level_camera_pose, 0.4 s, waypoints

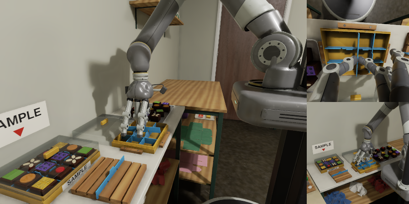R -46 279 642, 2 99 -11, -31 -10 -95, 0, tips 0 -11 175, 30 99 175, 0 8 177, -30 100 175. Camera 336, 0 28 96, 100 0 0
R489570411502599489469490405000t500500500i500500500m500500500r500500500

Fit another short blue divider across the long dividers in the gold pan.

R489572410498600491469491405000t500512495m500481491
